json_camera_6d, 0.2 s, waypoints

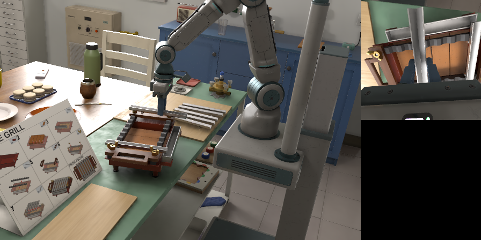R -70 -35 1489, -7 90 43, -22 40 -89, 23. Base. Camera 802, 7 -90 -43
{"arm": {"position": [-0.070, -0.035, 1.489], "rotation": [0.972, 0.159, -0.170, -0.221, 0.404, -0.888], "gripper": 0.023}, "base": [0.000, 0.000, 0.000]}

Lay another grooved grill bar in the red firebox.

{"arm": {"position": [-0.098, -0.009, 1.446], "rotation": [0.981, 0.149, -0.128, -0.178, 0.407, -0.896], "gripper": 0.000}, "base": [0.000, 0.000, 0.000]}
